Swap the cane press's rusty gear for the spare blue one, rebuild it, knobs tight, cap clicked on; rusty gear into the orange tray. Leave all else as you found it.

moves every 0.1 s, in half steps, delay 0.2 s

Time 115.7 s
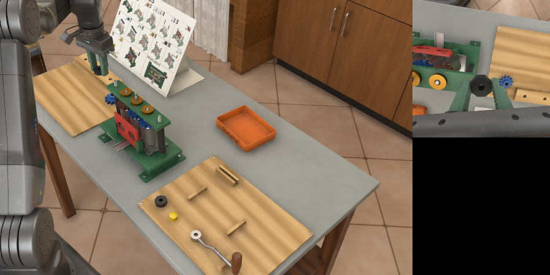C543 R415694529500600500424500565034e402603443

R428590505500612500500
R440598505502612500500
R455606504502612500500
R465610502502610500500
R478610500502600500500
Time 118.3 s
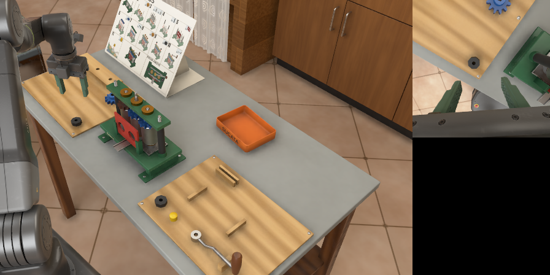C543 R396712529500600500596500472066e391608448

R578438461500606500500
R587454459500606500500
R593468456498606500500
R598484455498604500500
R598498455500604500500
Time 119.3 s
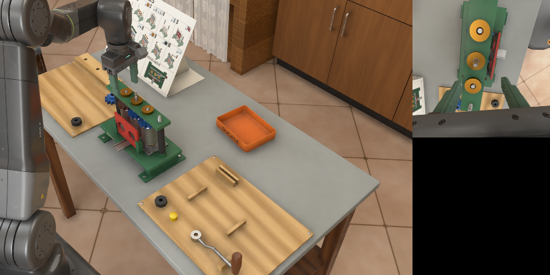C543 R442695508500600500435500424066e412596431

R505538495
R500524498
R498514498500500498460
R498506498500500500460
R498500498500500500460
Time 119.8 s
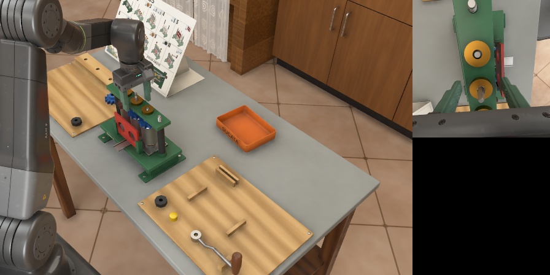C543 R447707506500600500425500434066e415599435

hold
hold
hold
hold
hold
R501498496500498500460
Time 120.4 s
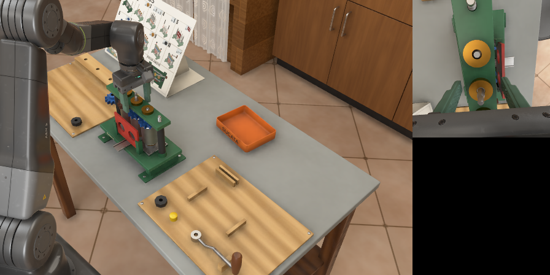C543 R447708506500600500425500434066e415599435

R501498496500500500490
R501498496500500500490
R500498498500498500490
hold
hold
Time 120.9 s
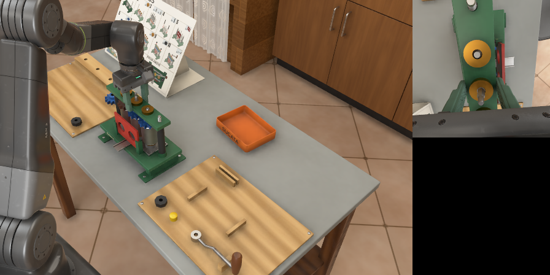C543 R447708506500600500425500434048e415599435

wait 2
R499482496
R499468496
R500452498502500500500
R500442498
R500440498
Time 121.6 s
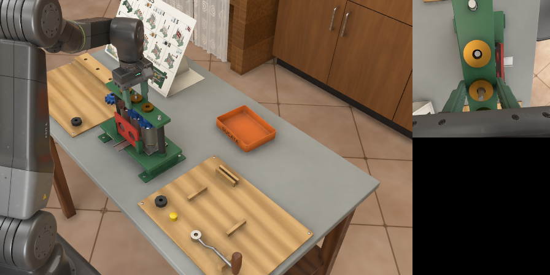C543 R447704506500600499425500434048e414598434

R501448496
R501456486
R501462470
R505478440
R511496415
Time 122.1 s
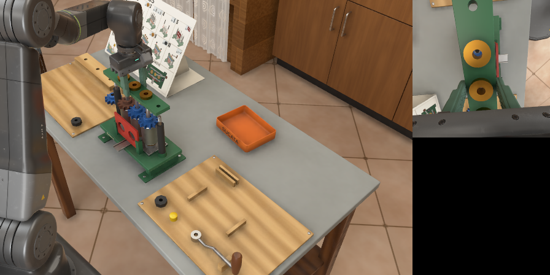C543 R447692504500600500425500434048e413594428

R522510402
R530516402
R535522407
R540526412
R548530415
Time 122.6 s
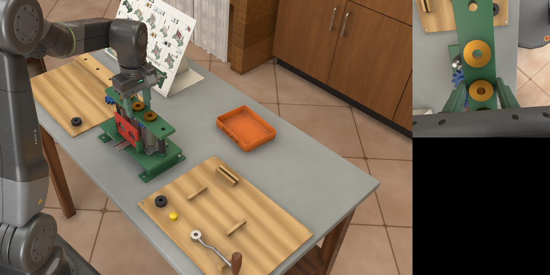C543 R453695481500600501425500434048e413588413

R553532418
R558536425
R561538430
R567538435
R571538442
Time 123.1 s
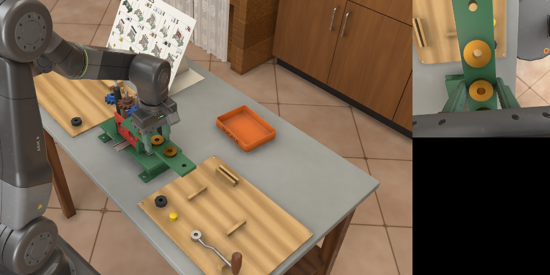C543 R468706459500600501425500434048e418587408

R576542449
R579542455
R580544460
R581546466
R576546475
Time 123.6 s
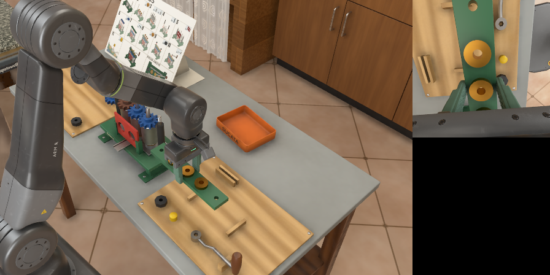C543 R491721443499600500425500434048e437594413

R566544483
R544534492
R523522496
R508508499500502498500
hold
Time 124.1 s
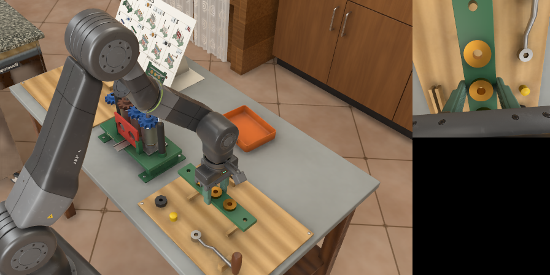C543 R506733439499600500425500434048e451601417

hold
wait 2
R498492502
R495492503
hold
hold
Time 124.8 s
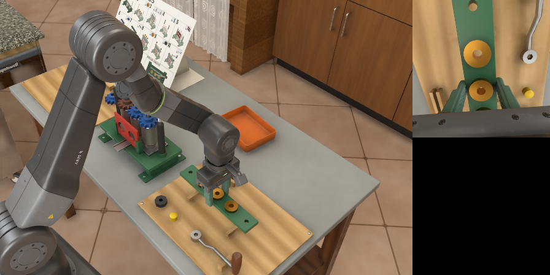C543 R506734439500600500424500435048e452603418

hold
R498514500
R498534500
R498540500
R498532498500498500500
R498520498
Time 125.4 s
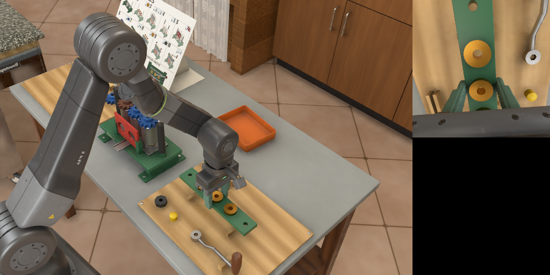C543 R506739440500600500424500435048e455605420

R498514500500500500518
hold
R498498500
hold
hold
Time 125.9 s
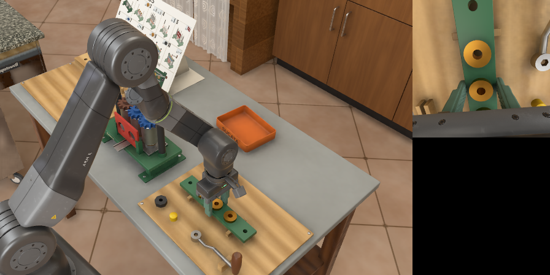C543 R506746440500600500425500434048e458609423

hold
hold
hold
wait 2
R498480498
R498460500
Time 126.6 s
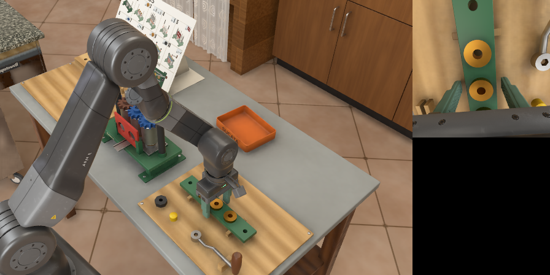C543 R506746440500600500425500434066e458609423

R495442507500498500500
R488428520500492500476
R478418543500478500500
R466414565500464500500
R457416580500456500500
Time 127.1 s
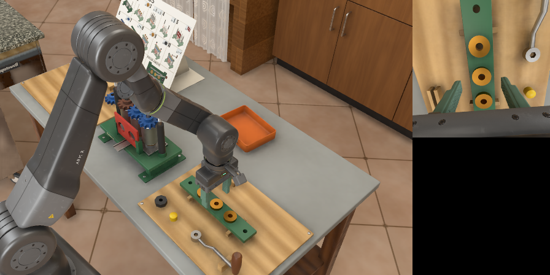C543 R505734442500600500426500432066e451603419

R451424583500452500500
R446430584500452500500
R442434585500452500500
R436438584500450500500
R432442583500450502500
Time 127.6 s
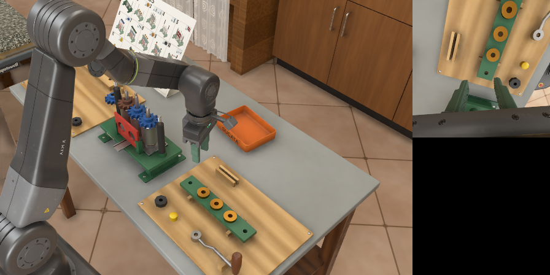C543 R493712463500600500460500408042e435595419

R430444583502452502500
R426448582502452500500
R420454581500452500500
R418462581500452502500
R414470580502452502500
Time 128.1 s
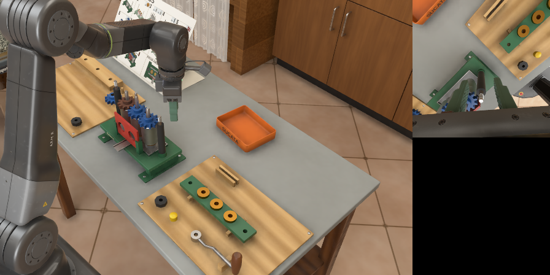C543 R474696487500600500507500400042e424593422

R409476577502452500500
R406492570502454500500
R409514565500456500500
R428540548500466500500
R452562530502478502500
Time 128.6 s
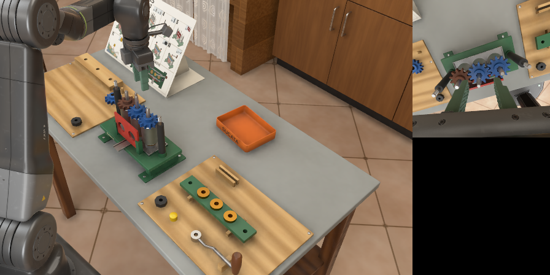C543 R450689509500600500551500414042e414596430

R478568510502490502500
R494562499
R499550496
R500538498
R500524498
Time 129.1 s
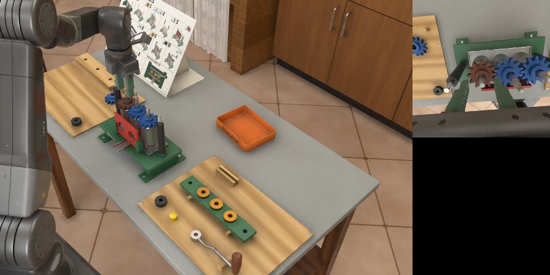C543 R438705517500600500566500425042e411601440

R501514496500500500460
R501504496500500500460
R500498498500500500460
R500498498
R500498498502500500474
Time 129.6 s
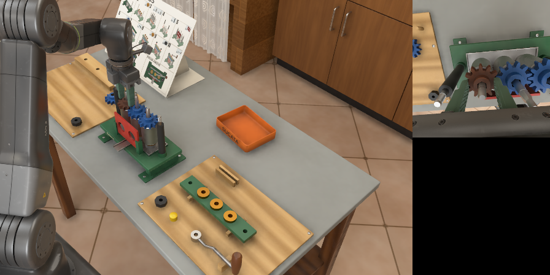C543 R438711517500600500566500425042e411603443

hold
hold
hold
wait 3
R498484498
R498470498
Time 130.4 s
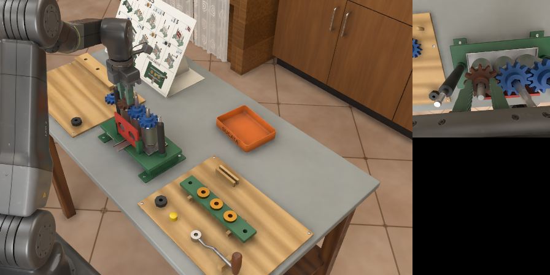C543 R438711517500600500566500425027e411603443

R500456498
R501448496
R501450496
R500452498
R500454498
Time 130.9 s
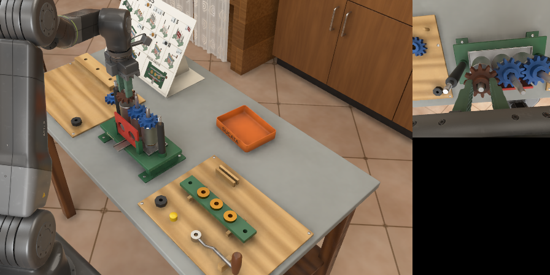C543 R438703517500600500566500425027e411601439

R506458499
R527470509
R554492518
R583510525
R603524527
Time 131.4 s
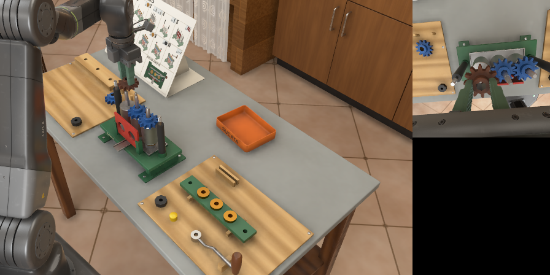C543 R442693519500600500566500425027e411599437

R611532524
R611536518
R609540514
R610544510500500498500
R611546506
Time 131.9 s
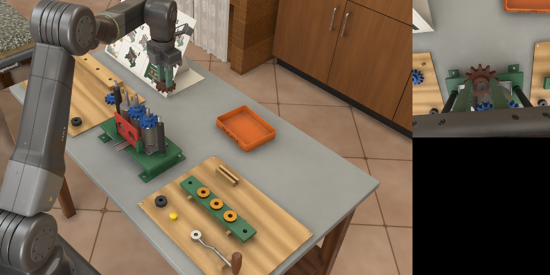C543 R471702526499600500566500425027e425611449

R610546499
R609548495
R607550493
R606552489
R602552484
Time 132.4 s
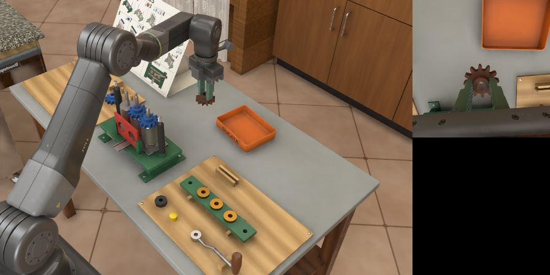C543 R502716527500600500566500425027e443629457

R591550480
R577546479
R551536485
R526524490
R509508496
